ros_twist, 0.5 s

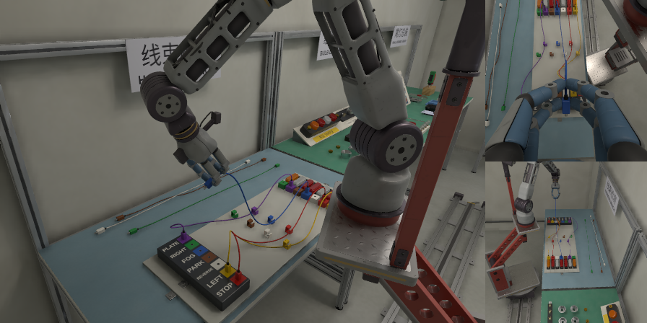R 548 174 1152, -19 -48 -86, -93 36 1, 0, tips 19 -7 145, 18 6 146, -18 12 147, -18 -14 147. Base. Camera 236 792 1527, 33 -84 -44, -93 -38 3

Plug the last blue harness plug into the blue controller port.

twist: {linear: {x: 0.041, y: -0.012, z: 0.012}, angular: {x: 0.00, y: 0.00, z: 0.00}}
gripper: {position: 0.000}
thumb: {thumb_x: 0.000, thumb_y: 0.000, thumb_z: 0.000}
index: {index_x: 0.000, index_y: 0.000, index_z: 0.000}
middle: {middle_x: 0.000, middle_y: 0.000, middle_z: 0.000}
ring: {ring_x: 0.000, ring_y: 0.000, ring_z: 0.000}
cmd_vel: {linear: {x: 0.000, y: 0.000}, angular: {z: 0.000}}
